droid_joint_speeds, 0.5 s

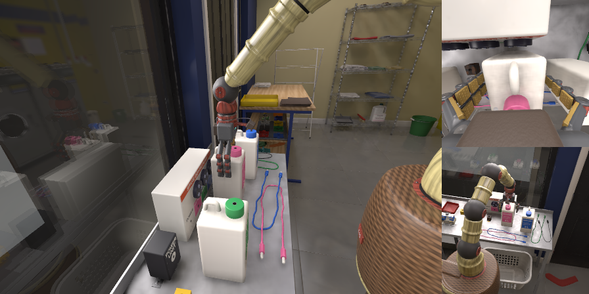R joints 3 25 26 86 0 43 -12, 642 -29 140, 0 -1 -100, 18 -98 1, 132. Torso joints 293. Camera 383 574 539, 39 -81 -44, -91 -41 -5

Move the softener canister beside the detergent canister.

[0.01, 0.00, 0.00, 0.00, 0.02, 0.00, -0.03, 0.31, 0.000]
